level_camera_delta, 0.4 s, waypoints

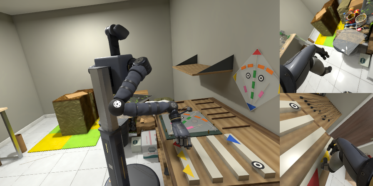R 186 506 642, 1 100 -5, 19 -5 -98, 15, tips 17 26 106, 17 69 107, 6 43 74, -10 40 66, -21 39 60. L -285 363 1611, 0 100 0, 76 0 -65, 33, tips 15 -23 125, 24 -71 126, 6 -71 125, -10 -40 66, -21 -39 59. Base. Camera 1427, -3 27 96, 99 11 0

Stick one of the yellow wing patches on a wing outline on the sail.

R461510389501520500500t500499500i500500500m500500500r500500500l500500500 L500500500500500500501t500500500i500500500m500500500r500500500l500500500 B500500500
